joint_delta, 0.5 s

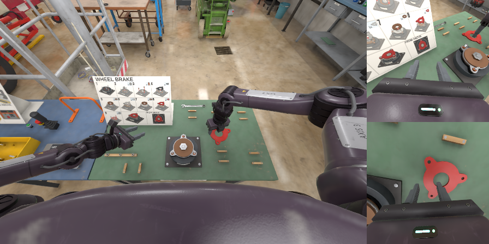R joints 80 36 -110 87 -64 -7 -55, 480 -180 49, 0 0 -100, 28 -96 0, 45. L joints 35 87 -84 123 6 -6 -119, 433 227 138, 64 -50 -59, -62 -79 0, 46. Torso joints 890. Base. Head 0 57. Camera 125 1 708, 54 0 -84, 0 -100 0

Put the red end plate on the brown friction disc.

R468473475447546499479500 B500500500
